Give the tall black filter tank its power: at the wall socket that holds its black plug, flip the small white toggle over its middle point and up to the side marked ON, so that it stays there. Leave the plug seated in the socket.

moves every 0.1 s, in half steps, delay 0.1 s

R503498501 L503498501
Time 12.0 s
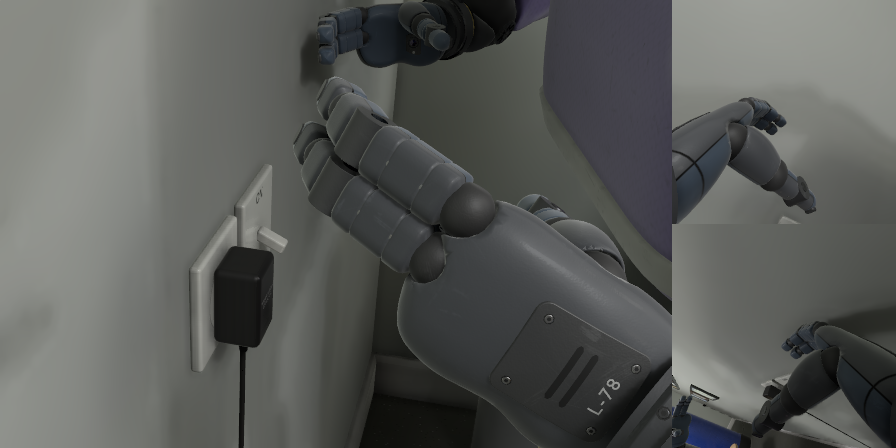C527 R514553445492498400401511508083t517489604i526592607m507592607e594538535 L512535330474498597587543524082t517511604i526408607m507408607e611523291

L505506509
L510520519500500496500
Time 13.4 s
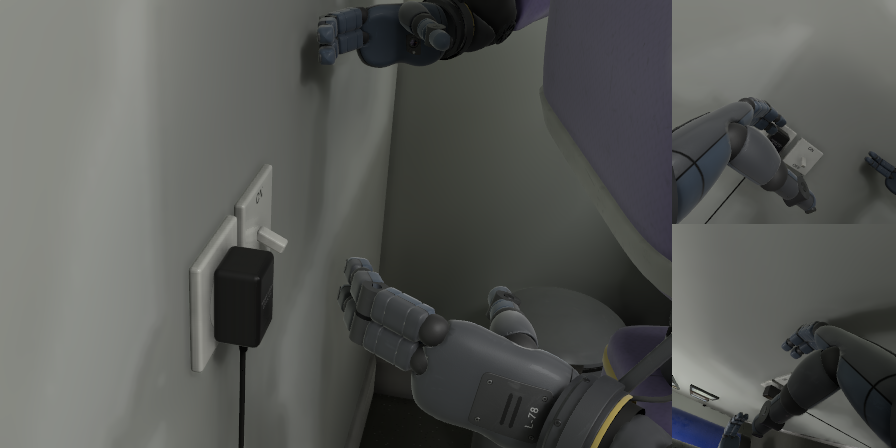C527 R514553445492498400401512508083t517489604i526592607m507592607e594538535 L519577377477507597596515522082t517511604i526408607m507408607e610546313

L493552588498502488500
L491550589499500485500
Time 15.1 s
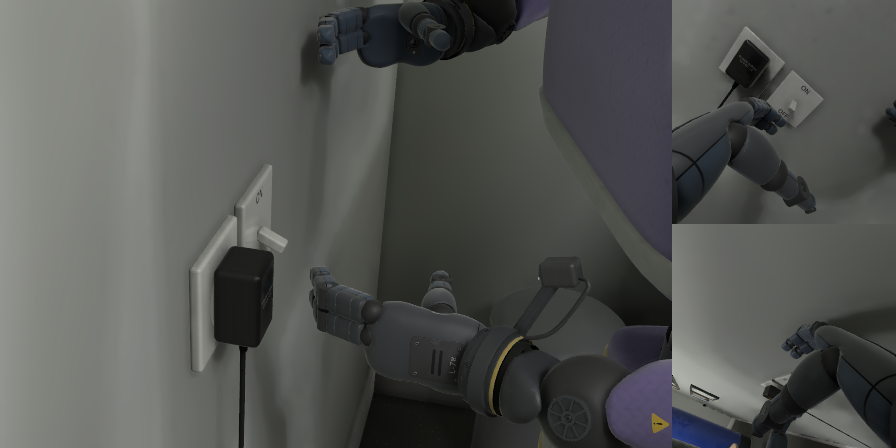C527 R514553445492498400401512508083t517489604i526592607m507592607e594538535 L515594407480512597598500521082t517511604i526408607m507408607e601557334

L482502510
L475502513
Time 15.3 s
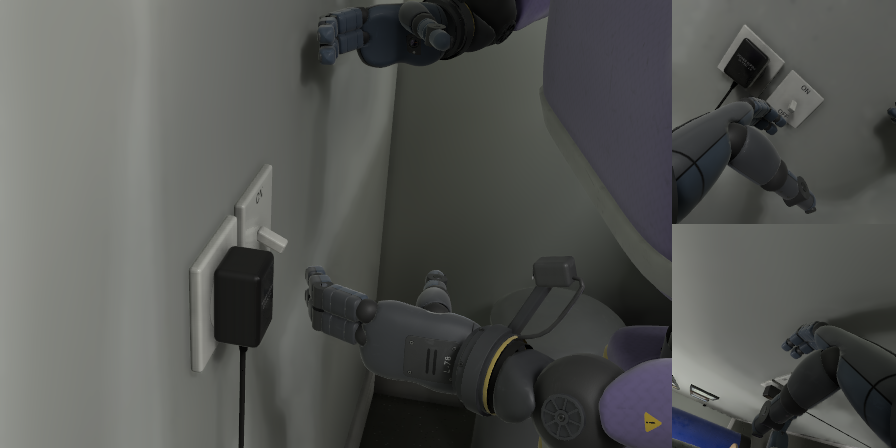C527 R514553445492498400401512508083t517489604i526592607m507592607e594538535 L513594408479512597598500521082t517511604i526408607m507408607e599557335

L472502515
L472500515
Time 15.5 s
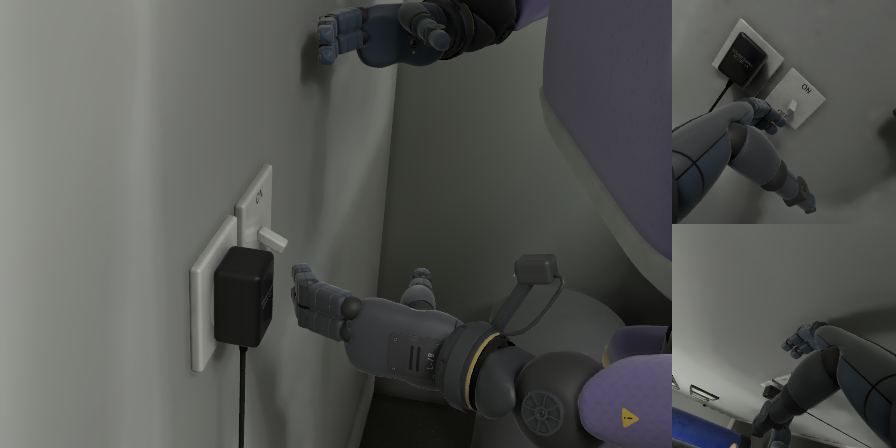C527 R514553445492498400401512508083t517489604i526592607m507592607e594538535 L510595410480512597598500521082t517511604i526408607m507408607e595558337

L477496512
L488490507
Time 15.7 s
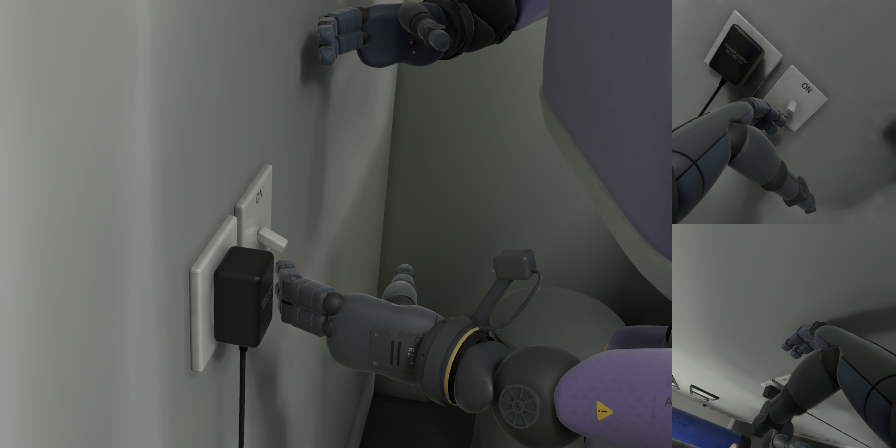C527 R514553445492498400401512508083t517489604i526592607m507592607e594538535 L507594412480512597598500521082t517511604i526408607m507408607e593558338

L495486503
L498482501
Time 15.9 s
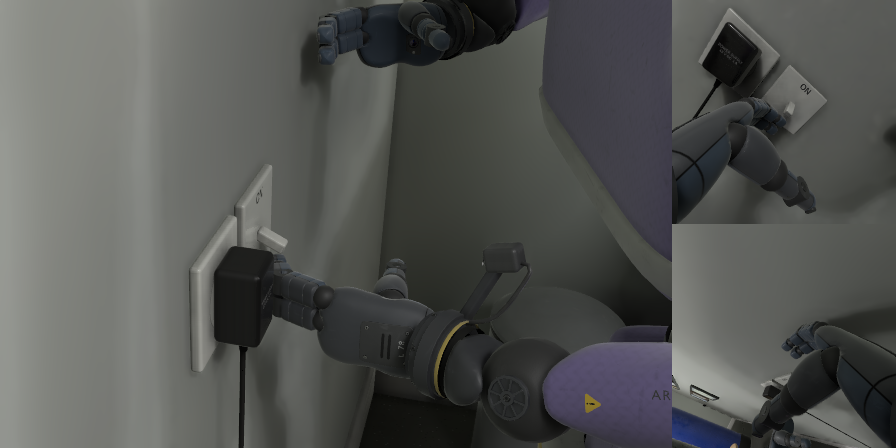C527 R514553445492498400401512508083t517489604i526592607m507592607e594538535 L506594412479512597598500521082t517511604i526408607m507408607e592558338

L500478500
L502476499
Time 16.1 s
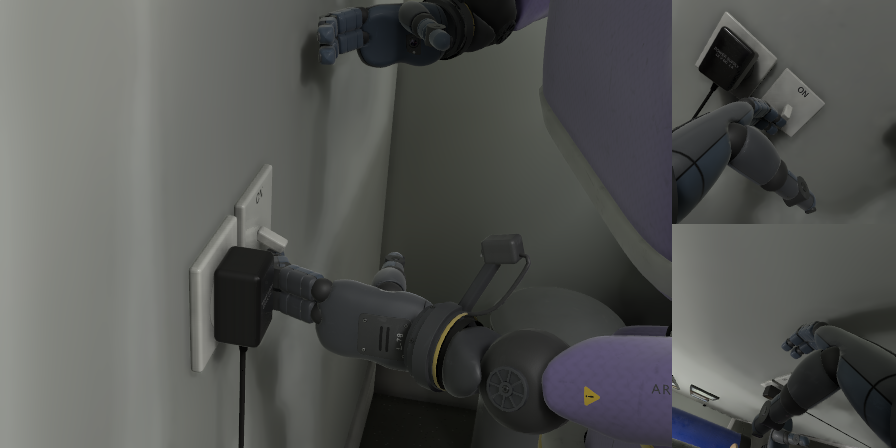C527 R514553445492498400401512508083t517489604i526592607m507592607e594538535 L506592412479513597598500521082t517511604i526408607m507408607e592558338

L503474501
L504474503
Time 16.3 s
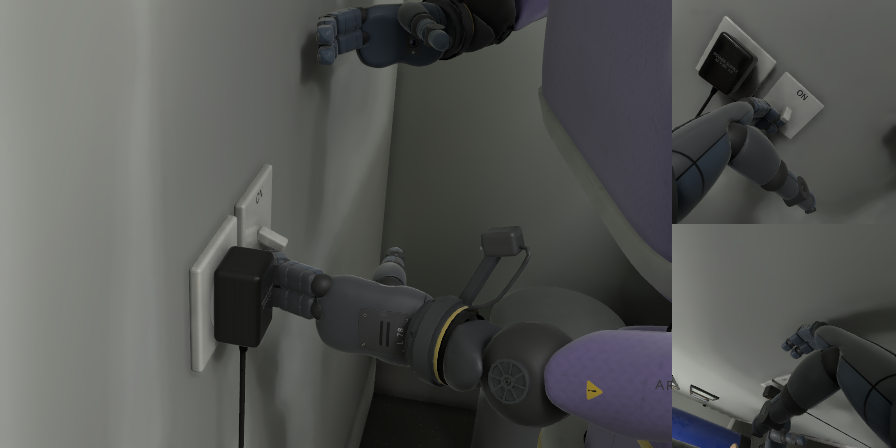C527 R514553445492498400401512508083t517489604i526592607m507592607e594538535 L506591412479513597598498521082t517511604i526407606m507407606e593558336

L502472504
Li500502501
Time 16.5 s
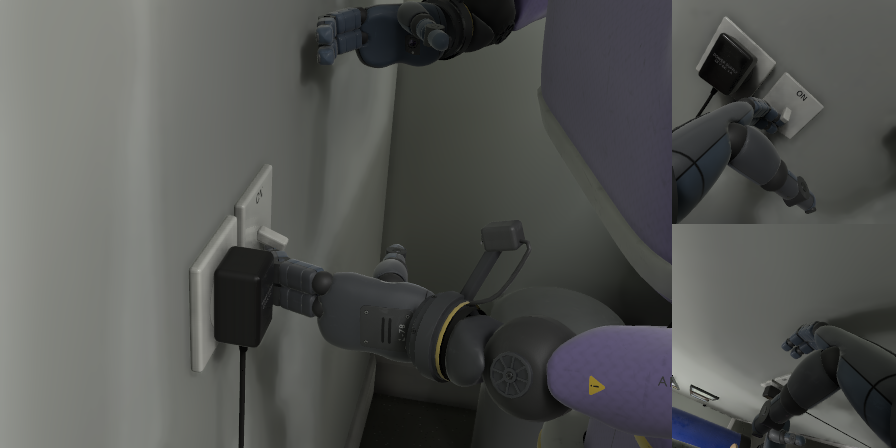C527 R514553445492498400401512508083t517489604i526592607m507592607e594538535 L506590412480514597598497521082t517511604i526406606m507406606e593558335

L499478503
Li500501500
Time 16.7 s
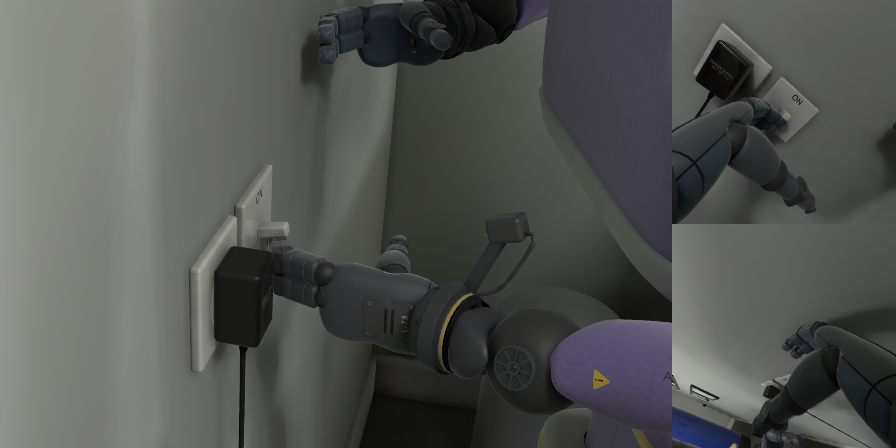C527 R515553445492498400401512508083t517489604i526592607m507592607e595538535 L506588412479512597598499521082t517511604i526408607m507408607e593557335

hold
L501496497
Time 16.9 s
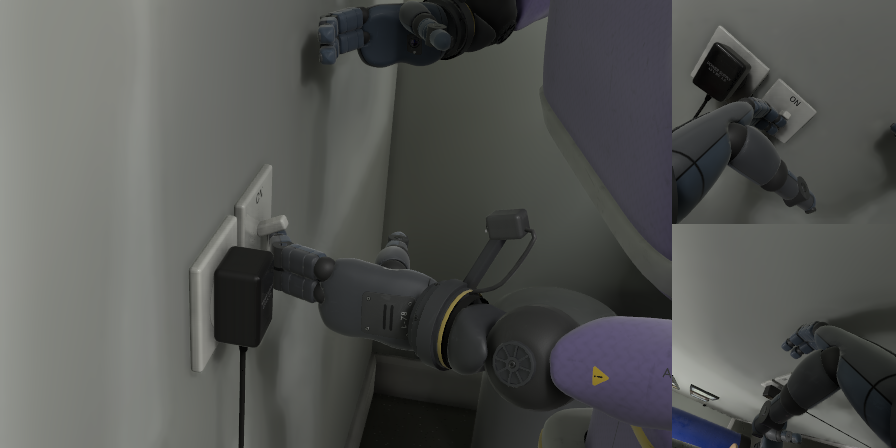C527 R514553445492498400401512508083t517489604i526592607m507592607e594538535 L506588412479512597598499521082t517511604i526409607m507409607e593557335

L510492485
L520488466i500499500
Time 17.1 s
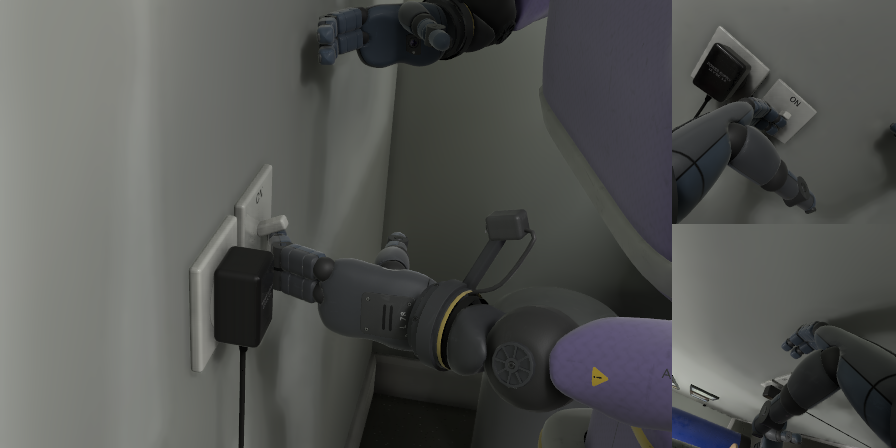C527 R514553445492498400401512508083t517489604i526592607m507592607e594538535 L507587411480513597598500521082t517511604i526409607m507409607e594557334

L534484441
L545482423
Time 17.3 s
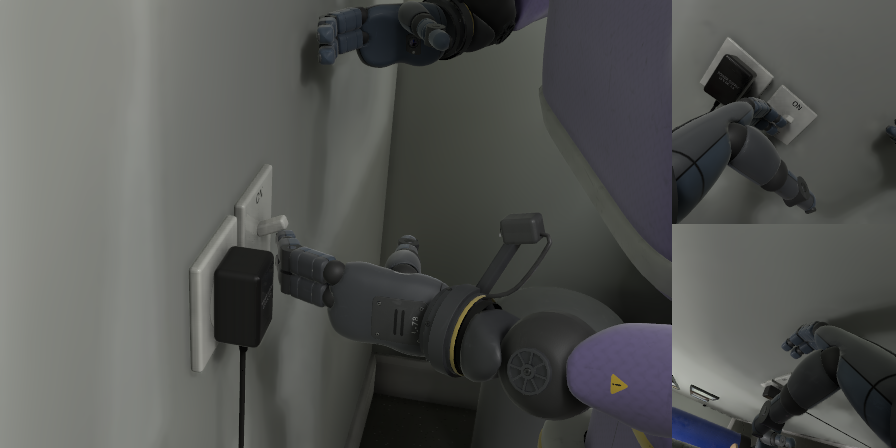C527 R514553445492498400401512508083t517489604i526592607m507592607e594538535 L508586407479512597598500521082t517511604i526409607m507409607e595556332

L547482420
L544482426
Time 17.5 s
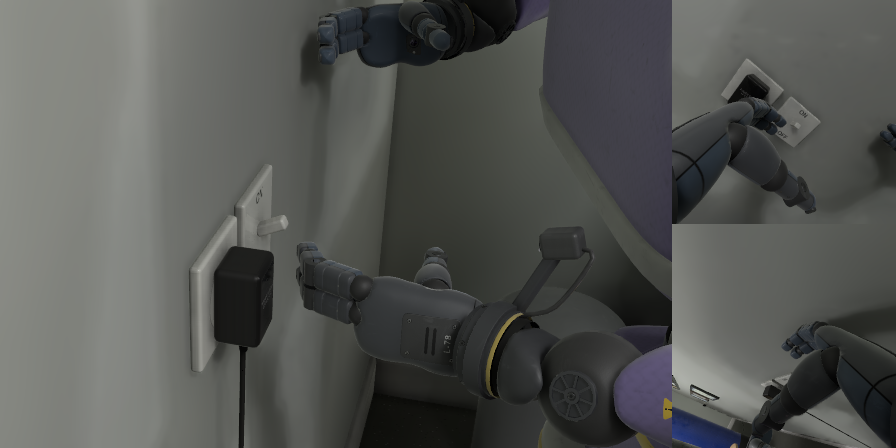C527 R514553445492498400401512508083t517489604i526592607m507592607e594538535 L514584398479513597598500521082t517511604i526408607m507408607e600554325

L534486445e535474463
L522490465e524484480
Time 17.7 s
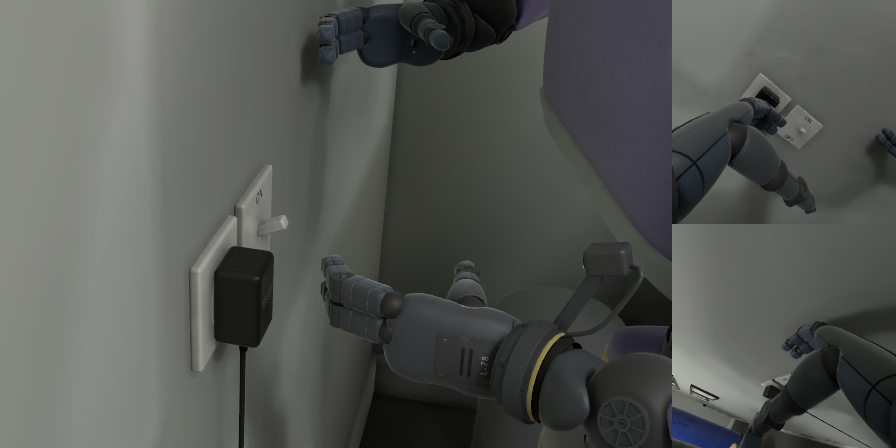C527 R514553445492498400401512508083t517489604i526592607m507592607e594538535 L518582391479513597598500521082t517511604i526408607m507408607e605550318

L511494483
hold
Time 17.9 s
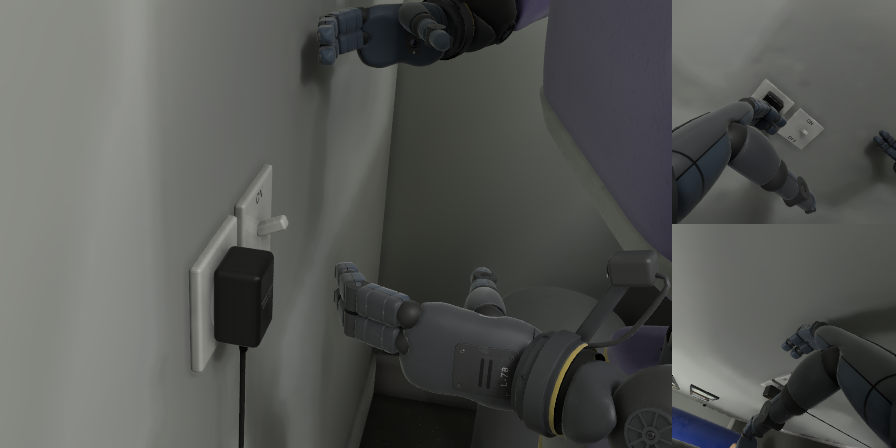C527 R514553445492498400401512508083t517489604i526592607m507592607e594538535 L520582388479512597598500521082t517511604i526408607m507408607e608548316

hold
hold
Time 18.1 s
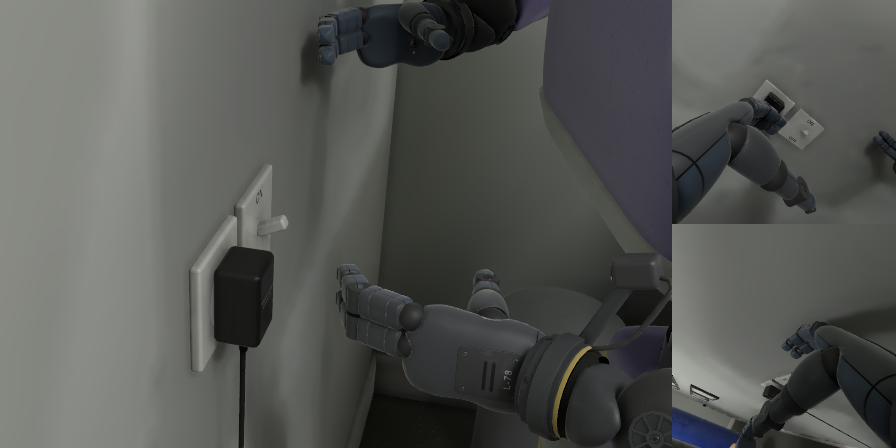C527 R514553445492498400401512508083t517489604i526592607m507592607e594538535 L520582387479512597598500521082t517511604i526408607m507408607e608547315

L503498501
hold
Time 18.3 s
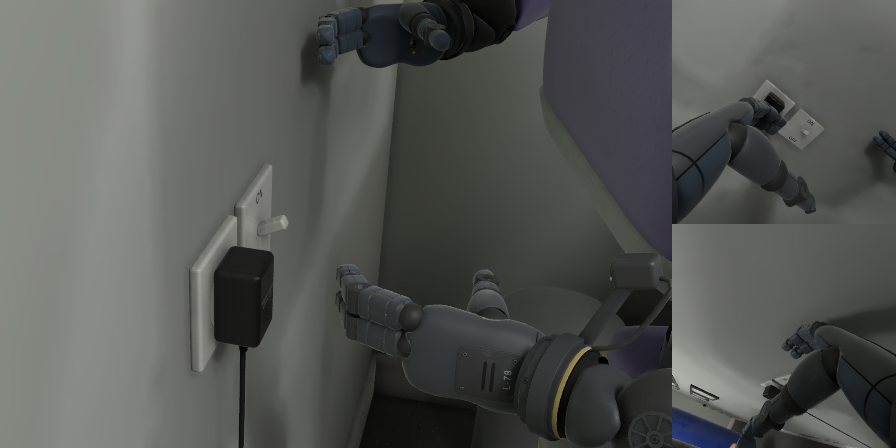C527 R514553445492498400401512508083t517489604i526592607m507592607e594538535 L520582387479512597598500521082t517511604i526408607m507408607e608547315

hold
hold
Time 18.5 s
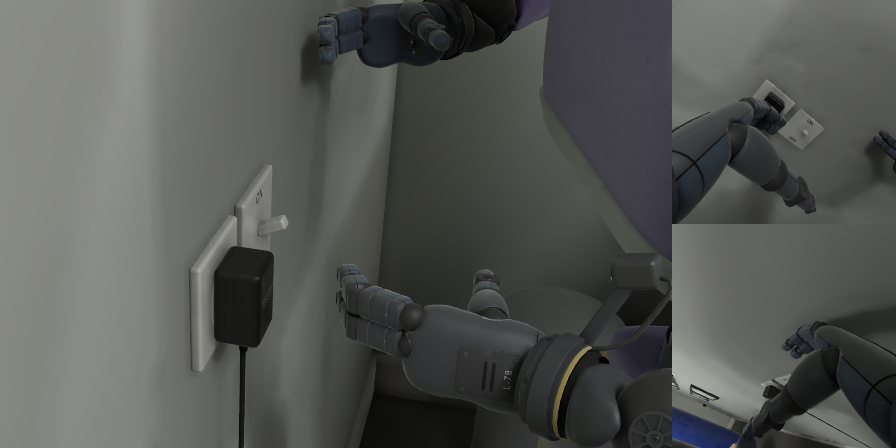C527 R514553445492498400401512508083t517489604i526592607m507592607e594538535 L520582387479512597598500521082t517511604i526408607m507408607e608547315

hold
hold
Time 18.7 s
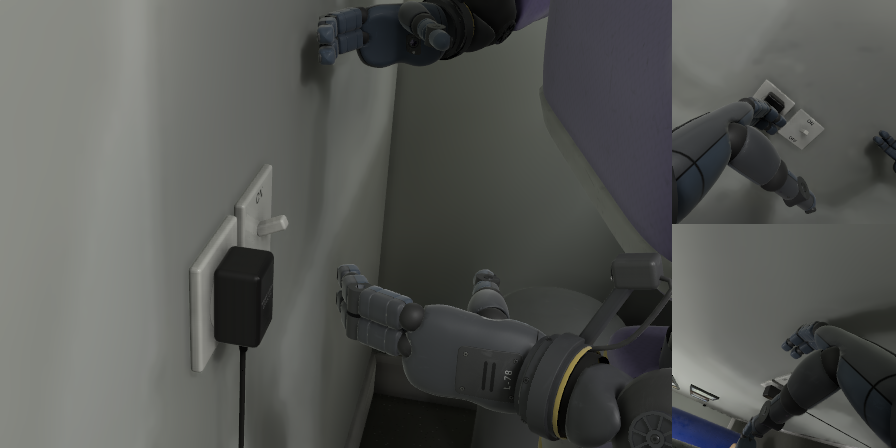C527 R514553445492498400401512508083t517489604i526592607m507592607e594538535 L520582387479512597598500521082t517511604i526408607m507408607e608547315

done
